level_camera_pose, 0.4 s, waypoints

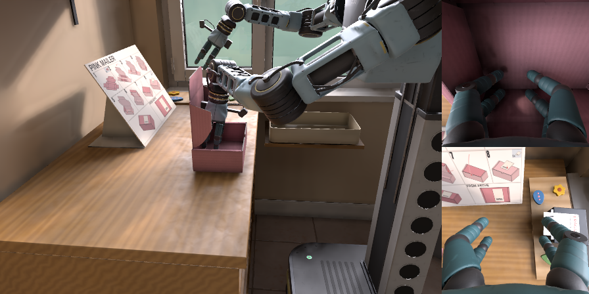R -72 237 1340, -56 82 9, 15 0 99, 84, tips 19 -50 131, 19 50 131, -19 50 131, -19 -49 131. L -40 417 961, -18 98 2, -14 0 -99, 36, tips 19 26 131, 19 -26 131, -19 -26 131, -19 25 131. Base. Camera 1181, -1 41 91, 100 3 0
R482559585444582509515500599084t500500500i500500500m500500500r500500500 L490604490482598502486500401036t500500500i500500500m500500500r500500500 B500500500

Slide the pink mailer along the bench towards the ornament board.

L490604490484599502486500401036t499500500m500500499 B504489501
